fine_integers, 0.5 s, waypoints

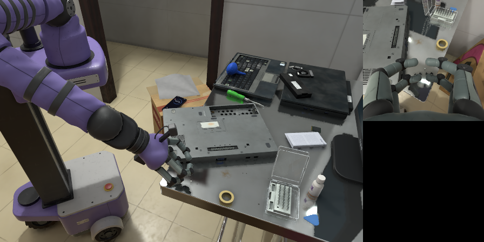R 275 -531 768, 69 -22 -69, -30 -95 0, 12, tips 18 -17 130, 18 12 130, -18 12 130, -18 -12 130. Camera 86 -945 1311, 30 71 -64, 92 -39 -1
27491,-53127,76765,27513,-4213,11812,1232,1838,-1675,13000,1842,1157,12979,-1842,1207,12990,-1842,-1192,13016

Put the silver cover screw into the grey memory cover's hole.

28111,-53844,74087,27381,-4197,12082,1168,1838,-1479,12997,1842,1374,13025,-1842,1425,13032,-1842,-1401,13060
